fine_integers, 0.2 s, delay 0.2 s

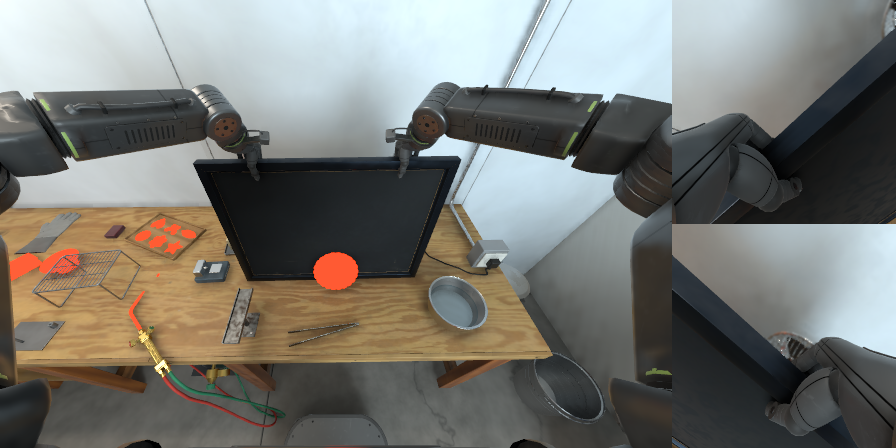R 647 -167 1242, -5 0 -100, 100 3 -5, 6, tips 13 27 103, 17 45 106, 4 46 105, -10 46 103, -23 49 92. L 637 203 1240, -5 1 -100, -100 -2 5, 6, tips 13 -27 103, 18 -46 106, 2 -46 105, -11 -45 104, -23 -49 91. Base. Head 0 46. Camera 137 0 1570, 69 0 -72, 0 -100 0
64699,-16698,124168,-21639,-22302,521,624,1322,2683,10327,1747,4532,10562,374,4602,10465,-1029,4572,10347,-2348,4927,9177,63736,20301,124010,22161,-21777,-652,581,1293,-2722,10318,1765,-4551,10645,162,-4574,10507,-1129,-4547,10354,-2291,-4875,9139,0,0,0,-6,7986

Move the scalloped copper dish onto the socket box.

64687,-16690,124767,-21662,-22142,678,0,1724,6072,8548,1606,2322,9365,401,3691,9947,-929,3672,9847,-2264,4533,9082,63738,20298,124600,22158,-21622,-797,0,1716,-6167,8451,1532,-2015,9340,367,-3550,9913,-946,-3625,9941,-2265,-4781,9090,-1,14,1,-27,7994
